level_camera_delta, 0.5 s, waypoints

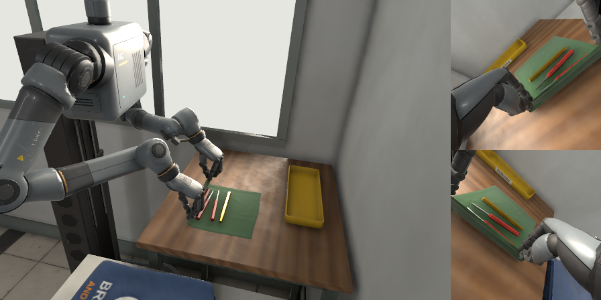R -76 597 724, 0 100 -1, 99 0 -16, 0, tips 17 39 124, 24 51 125, 6 51 125, -13 48 121. L -28 598 923, -1 100 1, -95 -1 32, 0, tips 16 -38 124, 24 -50 125, 6 -50 124, -13 -48 121. Base. Camera 651, 2 47 88, 100 -5 0

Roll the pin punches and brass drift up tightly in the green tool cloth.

R513497497t504527488i499482492m500492496r499501500 L514497497500499500500t504472488i499516493m500507496r499499500 B500500500
